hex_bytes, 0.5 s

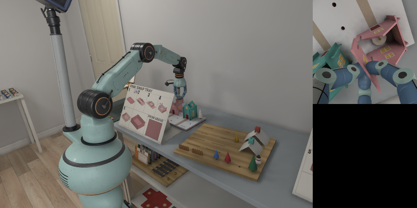R 104 557 1444, -5 100 4, 27 -3 96, 0, tips 0 -7 146, 8 5 147, -6 3 145. Base. Camera 701, -4 38 93, 99 10 0

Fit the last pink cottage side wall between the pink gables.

80480F8F4800800800F847F38027FE7ED8228027F579E7E8800800800
